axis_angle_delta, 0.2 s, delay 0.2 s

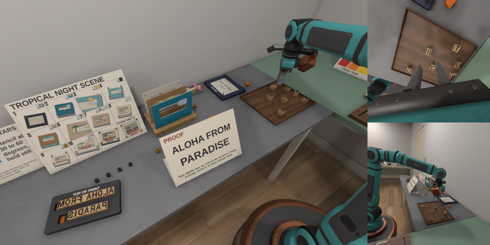R 582 -357 129, 0 1 -100, 51 -86 -1, 33. Base. Camera 253 432 632, 57 -37 -73, -59 -80 -6

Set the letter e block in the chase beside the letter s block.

position: -4.5 -11.9 -5.3; rotation: -0.15 0.05 -0.99 4.7
base: 0.0 0.0 0.0
